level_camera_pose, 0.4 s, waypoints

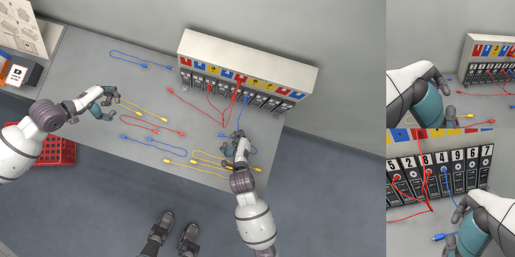R 148 1238 141, -45 80 39, 69 3 73, 15, tips 24 34 133, 26 83 135, 9 55 93. L -303 1020 241, 57 80 -19, -24 -7 -97, 13, tips 24 -34 134, 26 -82 135, 9 -54 93. Base. Camera 1286, -1 99 15, 100 1 0
R537809285455580539569503573015t500500500i500500500m500500500 L424755310557580481476493403013t500500500i500500500m500500500 B500500500

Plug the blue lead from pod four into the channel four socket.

R537814286457581541569500573014t500501500i500499500
